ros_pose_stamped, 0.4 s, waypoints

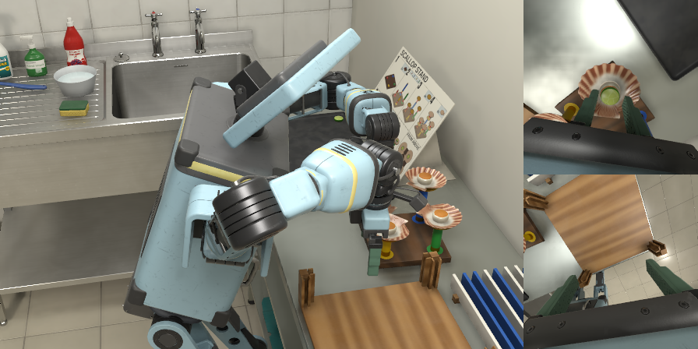R 334 -274 1190, 0 0 -100, 0 -100 0, 110. L 409 165 1016, 0 -1 -100, 68 73 -1, 40. Base. Camera 154 -1362 2092, -3 83 -55, 100 2 -1
right_pose: {position: {x: 0.3336, y: -0.2745, z: 1.1899}, orientation: {x: 1.000, y: 0.001, z: 0.000, w: 0.001}}
right_gripper: {position: 0.1100}
left_pose: {position: {x: 0.4086, y: 0.1652, z: 1.0162}, orientation: {x: -0.368, y: -0.930, z: 0.003, w: 0.000}}
left_gripper: {position: 0.0398}
base: {forward: 0.0000, left: 0.0000, turn_left: 0.000}

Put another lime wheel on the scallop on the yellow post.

right_pose: {position: {x: 0.3334, y: -0.2745, z: 1.1900}, orientation: {x: 1.000, y: 0.001, z: 0.000, w: 0.001}}
left_pose: {position: {x: 0.3744, y: 0.3007, z: 1.0175}, orientation: {x: -0.367, y: -0.930, z: 0.003, w: 0.000}}
base: {forward: -0.0001, left: -0.0001, turn_left: 0.000}
